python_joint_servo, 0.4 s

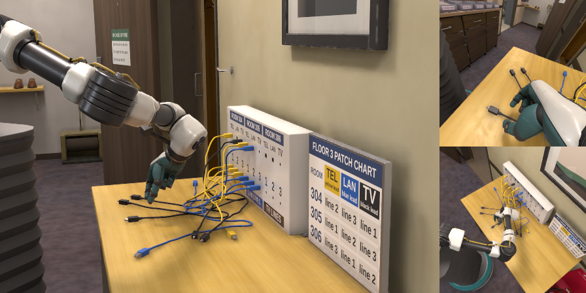R joints -19 69 105 106 -61 -40, 294 -361 66, -30 24 -92, 68 74 -3, 16, tips 15 26 124, 16 69 125, 6 43 74, -10 40 66, -21 39 60. Torso joints 444. Base. Camera -933 -1306 496, 84 50 -19, 51 -86 -2
arm.servo_j([-0.333, 1.207, 1.841, 1.843, -1.065, -0.695])
arm.gripper.move(0.016)
arm.move_thumb(0.015, 0.026, 0.124)
arm.move_index(0.016, 0.069, 0.125)
arm.move_middle(0.006, 0.043, 0.074)
arm.move_ring(-0.010, 0.040, 0.066)
arm.move_little(-0.021, 0.039, 0.060)
torso.move(0.444)
base.move(0.000, 0.000, 0.000)

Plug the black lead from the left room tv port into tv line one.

arm.servo_j([-0.312, 1.133, 1.760, 1.942, -1.176, -0.704])
arm.move_index(0.015, 0.069, 0.125)
arm.move_little(-0.021, 0.039, 0.059)
